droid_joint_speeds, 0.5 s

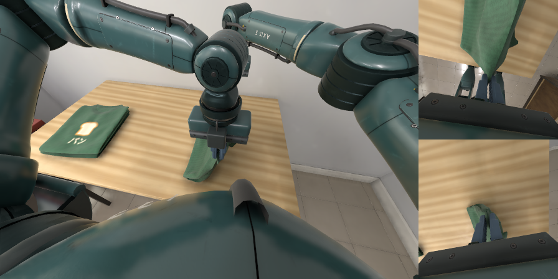R joints 101 -10 -101 37 -77 87 -135, 593 43 244, 11 0 -99, 1 -100 0, 9. L joints 114 24 -97 124 110 -79 98, 300 34 245, 0 -3 -100, 1 -100 3, 6. Torso joints 405. Base. Head 12 50. Camera 105 16 529, 63 13 -77, 21 -98 0

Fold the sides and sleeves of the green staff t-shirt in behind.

[-0.08, 0.31, -0.06, 0.43, -0.07, -0.16, 0.10, 0.94, -0.13, -0.30, -0.11, -0.14, -0.19, 0.12, 0.15, 0.94, 0.000, 0.000, 0.000, 0.000, 0.00, 0.00]
